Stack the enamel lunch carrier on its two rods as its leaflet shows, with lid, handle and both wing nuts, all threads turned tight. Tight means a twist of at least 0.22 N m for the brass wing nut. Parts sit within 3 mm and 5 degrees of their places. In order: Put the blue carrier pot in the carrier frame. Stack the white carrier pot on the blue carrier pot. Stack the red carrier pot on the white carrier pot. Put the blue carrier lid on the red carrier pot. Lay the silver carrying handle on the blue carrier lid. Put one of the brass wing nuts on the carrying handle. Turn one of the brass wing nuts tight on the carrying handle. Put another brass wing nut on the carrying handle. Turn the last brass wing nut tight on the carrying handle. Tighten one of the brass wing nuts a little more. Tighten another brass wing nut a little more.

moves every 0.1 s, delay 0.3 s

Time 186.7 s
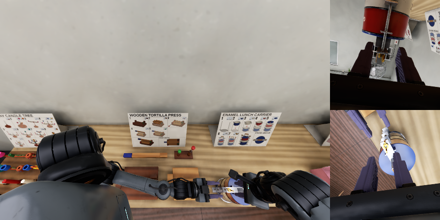C554 R577646250500600500532500595030e576535187 L568673250597524500500500600042e426652266 E560554

hold
hold
hold
L500500500
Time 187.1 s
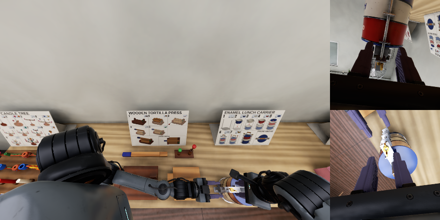C554 R577644249500600500532500595030e576534186 L568672250597524500500500600042e426652266 E560554

R501505500 L504501500
R502515500 L513502499
R503524499e509523502 L520504498501501500500
R504529499e510528502 L520504499
R503529499e507524503 L518505500
